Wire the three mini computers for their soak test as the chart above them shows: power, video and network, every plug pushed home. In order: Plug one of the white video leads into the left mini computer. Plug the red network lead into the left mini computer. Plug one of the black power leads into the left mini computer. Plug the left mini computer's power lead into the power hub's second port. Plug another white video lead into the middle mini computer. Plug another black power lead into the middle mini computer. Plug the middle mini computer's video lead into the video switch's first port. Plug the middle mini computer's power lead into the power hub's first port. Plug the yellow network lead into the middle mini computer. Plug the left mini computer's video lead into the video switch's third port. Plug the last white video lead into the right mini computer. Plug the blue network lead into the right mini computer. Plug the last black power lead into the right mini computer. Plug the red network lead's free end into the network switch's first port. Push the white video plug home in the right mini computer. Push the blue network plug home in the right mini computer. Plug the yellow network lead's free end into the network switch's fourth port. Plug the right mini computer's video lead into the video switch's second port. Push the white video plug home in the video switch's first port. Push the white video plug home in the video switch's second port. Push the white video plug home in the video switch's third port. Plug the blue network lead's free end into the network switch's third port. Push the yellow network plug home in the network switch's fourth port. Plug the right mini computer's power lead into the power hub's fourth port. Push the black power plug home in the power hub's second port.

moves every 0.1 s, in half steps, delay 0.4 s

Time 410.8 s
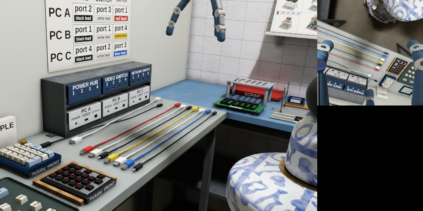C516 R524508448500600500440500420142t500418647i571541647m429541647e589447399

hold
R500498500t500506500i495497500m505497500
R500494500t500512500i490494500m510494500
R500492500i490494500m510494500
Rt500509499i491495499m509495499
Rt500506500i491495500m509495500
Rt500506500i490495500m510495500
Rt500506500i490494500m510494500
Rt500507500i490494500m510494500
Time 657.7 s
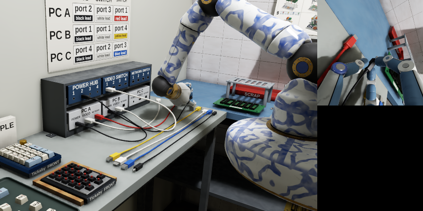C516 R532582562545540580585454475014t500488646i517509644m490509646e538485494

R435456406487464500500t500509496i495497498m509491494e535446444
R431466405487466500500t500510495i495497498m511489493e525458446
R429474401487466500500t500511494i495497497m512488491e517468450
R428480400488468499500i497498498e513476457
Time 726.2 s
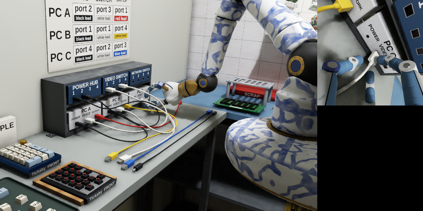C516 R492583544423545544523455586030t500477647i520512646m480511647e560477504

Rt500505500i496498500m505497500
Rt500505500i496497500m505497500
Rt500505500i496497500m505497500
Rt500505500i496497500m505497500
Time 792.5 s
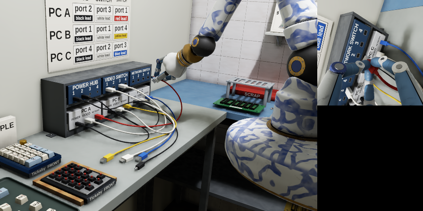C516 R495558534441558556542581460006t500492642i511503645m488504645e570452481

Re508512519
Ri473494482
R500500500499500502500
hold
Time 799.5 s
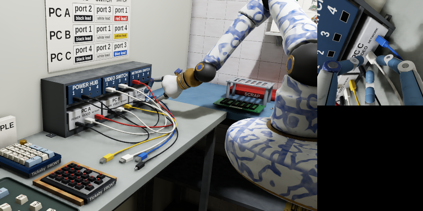C516 R492577543426551543544586474028t500478647i519511647m481511647e588481514

R499520502
R498518503m500501500
R498510503
R496504502
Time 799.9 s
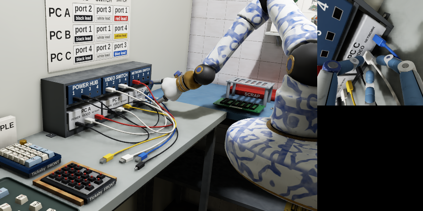C516 R492581544426551543544586474028t500478647i519511647m481511647e588484516

hold
R499500502i501501500m499500500
Rt500503500i497499500m502498500
Rt500505500i495498500m504497500
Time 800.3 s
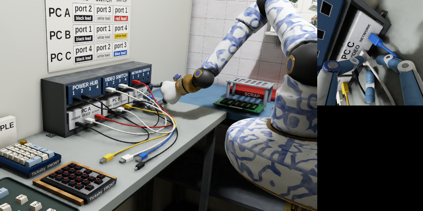C516 R491583544426551543544586474028t500478647i519510647m481511647e587486517

Rt500505500m505497500
Rt500505500i496497500m505497500
Rt500500499i496497500m505497500
Rt500499500i496497500m505497500
Ri495498500m505497500
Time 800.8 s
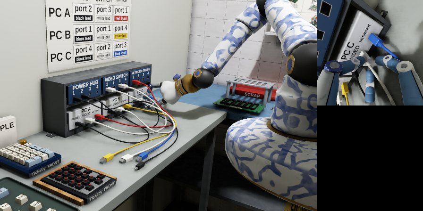C516 R491583544426551543544586474021t500481647i516509647m484509647e587486517

Ri495498500m505497500
Ri495498500m505497500
Ri495497500m505497500
Ri495497500m506497500
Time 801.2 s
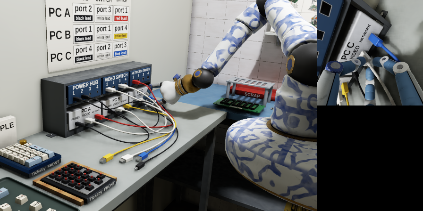C516 R491583544426551543544586474014t500481647i512506647m488507647e587486517

Rt500503499i497498498m504498498
Rt500507498i492496495m508495495
Rt500509497i491495494m509495494
hold
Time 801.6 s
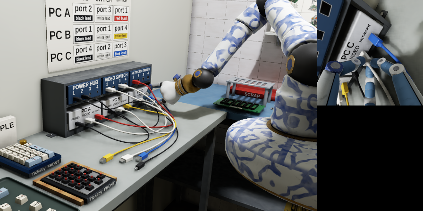C516 R491583544426551543544586474008t500481647i508505648m493504648e587486517

R497498500
R494494501
R492494501
R490496503
hold
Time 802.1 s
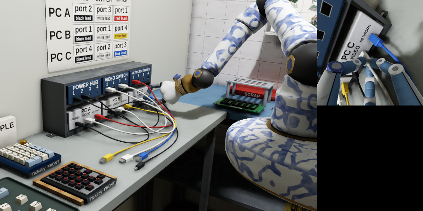C516 R491583544426551543544586475005t500483647i507504647m494503647e587486517

hold
hold
R492500504
hold
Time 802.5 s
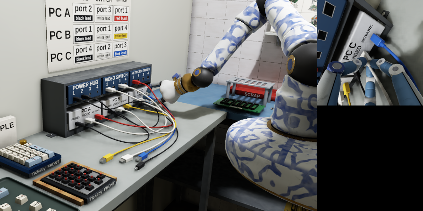C516 R490582544426551543544586474005t500484646i506505647m494504647e586486516

R489498504
R489496504
R489496504
R488496506
hold
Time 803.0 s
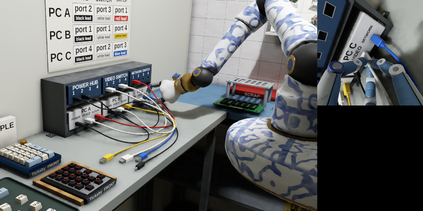C516 R490582544426551543545586474005t500484646i506505647m494505647e586486516

R486494505
R486494505
hold
hold
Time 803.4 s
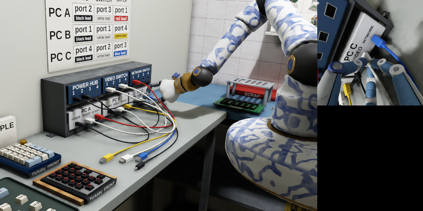C516 R490582545426552543545586474005t500485646i506506647m495506647e586485516

R488498506
R488500506
R488502506
hold
hold
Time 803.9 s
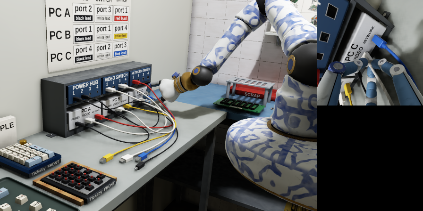C516 R490582545426552543545585474005t500486646i507507647m495507647e586485516

R494500501
R498500499t500501499i496495497m502495497
R500500497t500497500i505500499m494500499
R502498497t500494501i510504500m488504500
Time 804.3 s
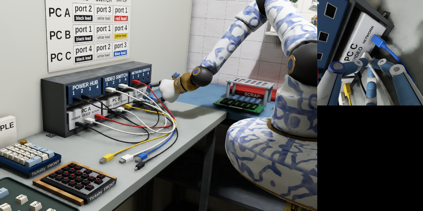C516 R490582545426552543545586474005t500486646i507507647m495507647e586485516

R504498495i511505500m487505500
R509498494t500496501i509504500
R513496492i504502500m493503500
R514494491i502501500m496502500
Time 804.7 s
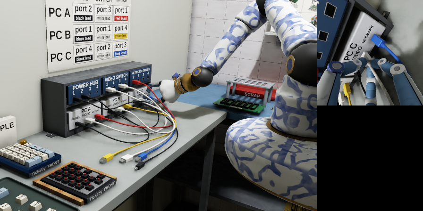C516 R490582544426551543544586474011t500483646i510507646m491506646e587485516

R509496494m497501500
hold
Rm501499500
Rm502499500
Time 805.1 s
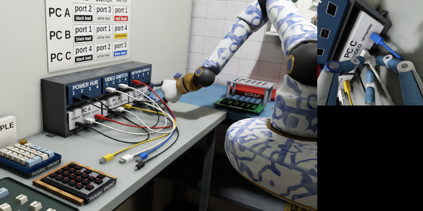C516 R493581543426551543544586474026t500479647i518510646m481511646e588484516

R503496500
R509484502
R516472505
R526466519e528470483
R529466532
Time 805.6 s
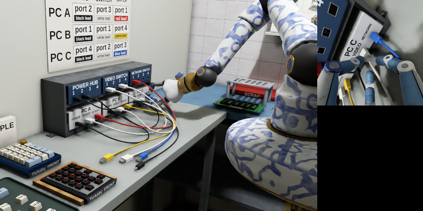C516 R493581543426551543544586474026t500479647i518510647m481511646e589484516

R526462529
R517460518
R507472508
hold
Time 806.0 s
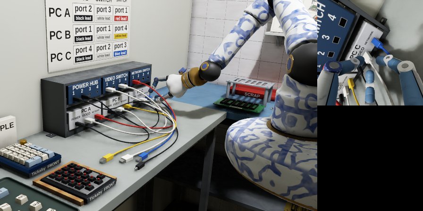C516 R498575546426551543544586474026t500479647i518511647m482510646e594478513

hold
hold
R496510505496500495500t500499500i501500500m499501500
R492522514494500491500
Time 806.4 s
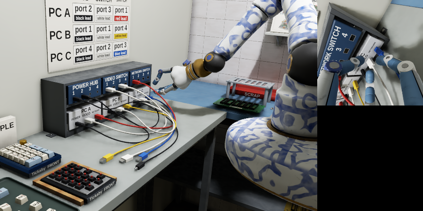C516 R500569548426551543545586474026t500479647i518511647m482510646e598475510

R487530518492500487500
R487530518491500486500
R490528517492500487500
R491522516494500488500
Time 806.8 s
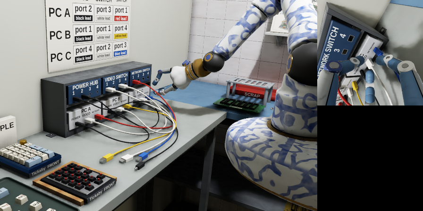C516 R500571549427554542546584473027t500479647i519511647m481511646e597475510

R496514509
R498504503
hold
hold
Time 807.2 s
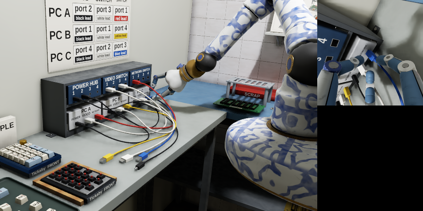C516 R497578553432563538555578468028t500478647i519511647m481511646e589476511

R500506500
R500512500
R499514502
R499512502
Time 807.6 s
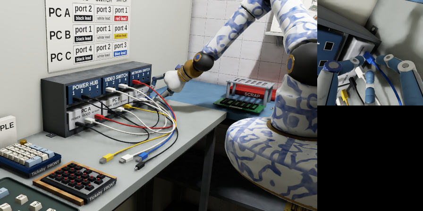C516 R497578554433564538555577468028t500478647i519511647m481511646e588476511

R499512502
R499514502
R498510503
R496504502
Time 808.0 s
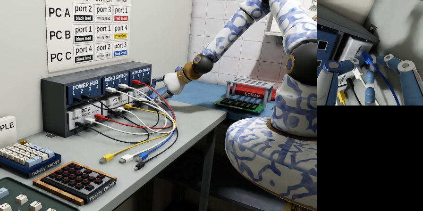C516 R496581554433564538555577468028t500478647i519511647m481511646e588479513

hold
Rm500500501
Ri497499500m502499501
Ri496498500m504497500
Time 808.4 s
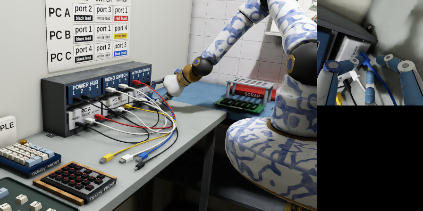C516 R496583554433564538555577468028t500478647i519511647m481511646e587480514

Ri496498500m505497500
Ri495497500m505497500
Ri495497500m505497500
Rm505497500
Ri495497500m505497500
Ri495497500m505497500
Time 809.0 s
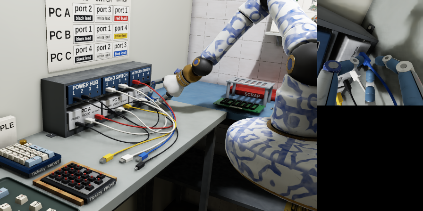C516 R496583554433564538555577468023t500478647i516509647m484509647e587480514

Ri495497500m506497500
Ri495497500m506497499
Rt500501500i496498499m503498499
R499500502t500505498i494497496m506496496
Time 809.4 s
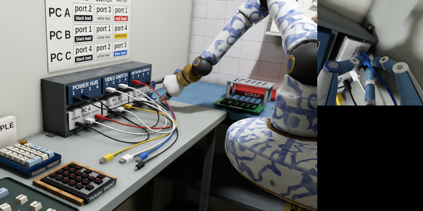C516 R496583554433564538555577468015t500478647i511506647m490506647e587480514

Rt500508498i491495495m508495495
R496498502i492495495
R493498502t500507498
R492498504
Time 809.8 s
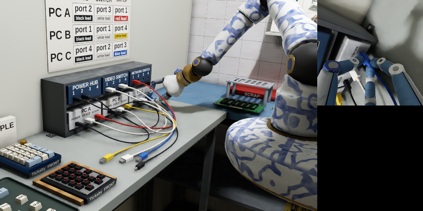C516 R496583554433564538555577468010t500478647i508504648m494504647e587480514

R491498506
R491498506
hold
hold
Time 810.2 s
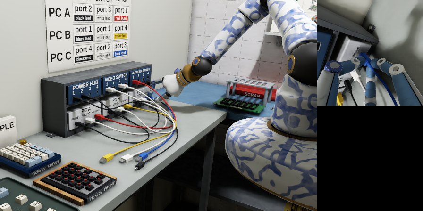C516 R496582554433564538555577468008t500481646i507506647m495505647e587480513

R490498503
R489498502
R489496502
R488496503
hold
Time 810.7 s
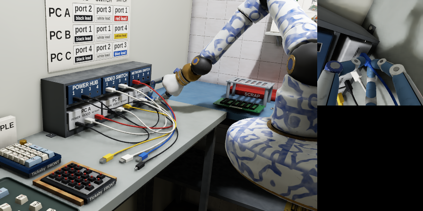C516 R495582554433564538555577468008t500481646i507506647m495506647e586480513

R489496504
R488494506
hold
R486494505
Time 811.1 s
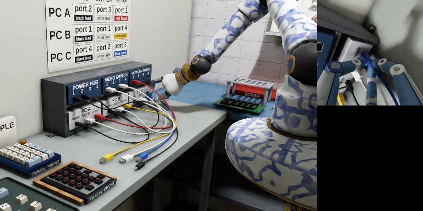C516 R495582554434564538556577468008t500483646i507507647m496507647e586479513

R486494505i491491495
hold
R489498504502500501500
R489500504
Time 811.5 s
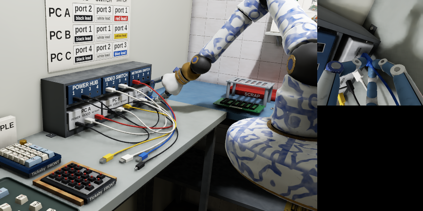C516 R495581554434565538556576467008t500484645i507508648m496508647e586479513

R489502504
hold
hold
hold
R493500502i493492495m505493496
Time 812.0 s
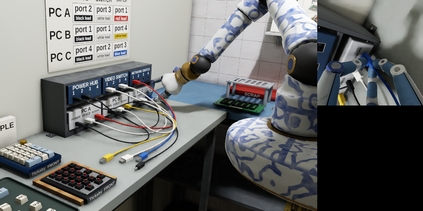C516 R495581554434565538556576467008t500484645i507509648m496508647e585479513

R498500499t500499500i500496497m498497498
R500498497t500496501i508501499m490502500
R502498497t500496501i510503499m487504500
R505498496t500496501i511503499m486504501
R509500494t500498501i507502500m492502501
R512498491i503501500
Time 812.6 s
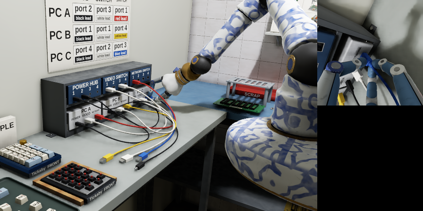C516 R495582554434564538556577468009t500483645i508508647m495507646e586479513

R514494491
Ri499500500
hold
hold
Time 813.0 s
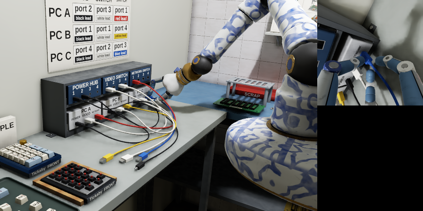C516 R496581553434564539555577468025t500479646i518511646m483510646e587479513

R512464494501498498500t500497500i502501501m498502500e514468478
R524430488504492498500t500495500i504502501m496503500e535446461
R526416475512470494500i504502500e563452460
R519422464521448488500
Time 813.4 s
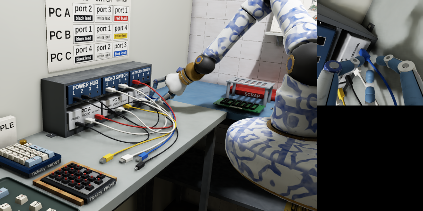C516 R498581552434564539555577468026t500479647i518511646m482510647e589478512

R513432452526436485500
R506438439530432487500m499500500
R497448428530432490500
R489456419532432491500
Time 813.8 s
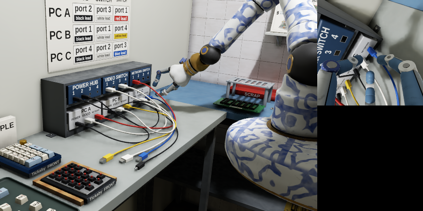C516 R502568548431564533562576481034t500475647i521512647m479513647e599468504

R481466408532432494500
R476472399531430496500
R472480394531430499500
R469488389531432498500e497534528
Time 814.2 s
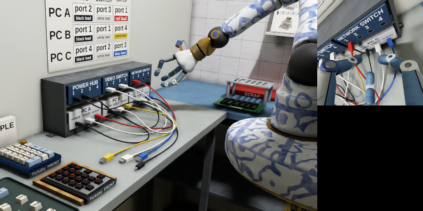C516 R503556534426566514567569528036t500474647i522513646m478513647e614470503

R464496385532432501500
R461502383530432503500
R461508383531432506500
R461512385531434506500e437526533
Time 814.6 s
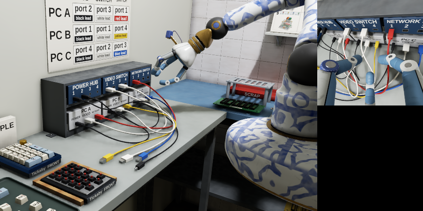C516 R499551516427568496549557566036t500474647i522513646m477513647e617474505

R460518387531434508500e425530533
R458524390529434512500e417532530
R460530394528434513500e411536525
R463532399529434514500e408544523
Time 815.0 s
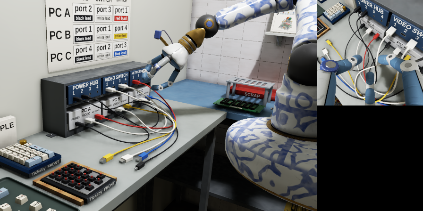C516 R490552488433570476503535594036t500474647i522513646m477513647e606480512

R466536409528434516500e410554520
R467538417527434518500e411560515
R470542427526434519500e419566511
R474546438524436521500e428572509
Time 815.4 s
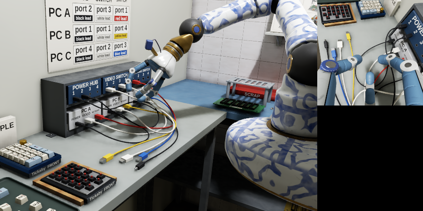C516 R482557465443572462457513589036t500474647i522513646m477513647e587487517

R481548453523436522500e438582506
R485546466522438524500e450580503
R492542481519446522500
R497532490512458517500
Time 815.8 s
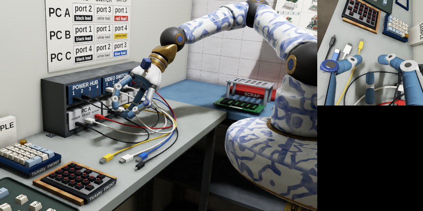C516 R475566448454574451420490559036t500474647i522513646m477513647e570501520

R500518497507476510500
hold
R500500500
hold
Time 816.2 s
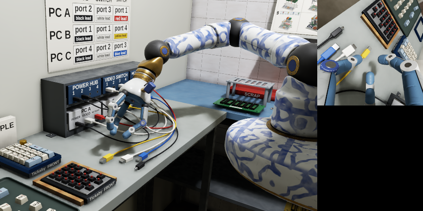C516 R473574442464575445407472523036t500474647i522513646m477513647e563513520

R498500499
R494510495
R486520492500502500500
R482526491
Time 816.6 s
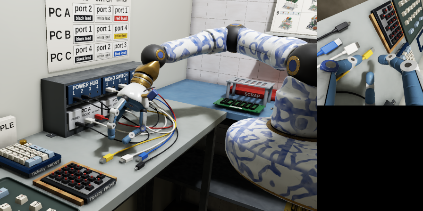C516 R473577442466575444406467512036t500474647i522513646m477513647e562516520

R483526492500502500500
R489524494500502500500
R495522496e494512498
R500518500e497514500
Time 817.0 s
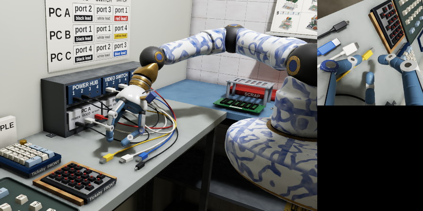C516 R472579441466575444406467512036t500474647i522513646m477513647e560517520

R499510502
R495504504
R492504504
R490500507
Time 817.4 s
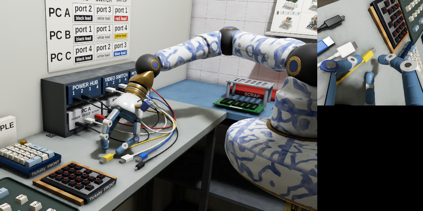C516 R469585439466575444406467513036t500474647i522513646m477513647e557520518

R490500507
hold
R497498500504500498500
R499490494517500490500
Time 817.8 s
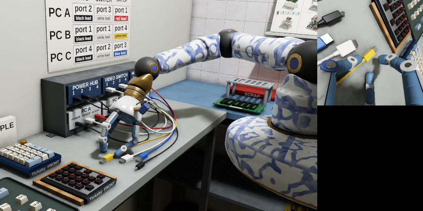C516 R468586440466575444407467513036t500474647i522513646m477513647e556521518

R500482487532500481500
R499482482538500476500e431412443
R500488480539500475500e429424431
R502494477542500474500e428436423
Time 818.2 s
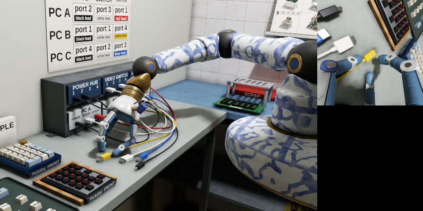C516 R467585441467577446406468513036t500474647i522513646m477513647e553517517

R502496477540500477500
R502498484526500485500
hold
hold
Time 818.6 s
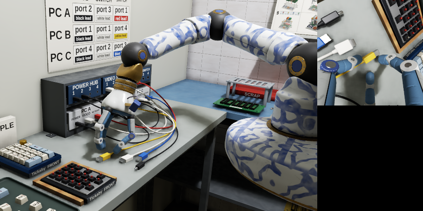C516 R467583438481593469402482506036t500474647i522513646m477513647e539501503

hold
R497508500500508500500
R493514500500516500500
R494516498500514500500
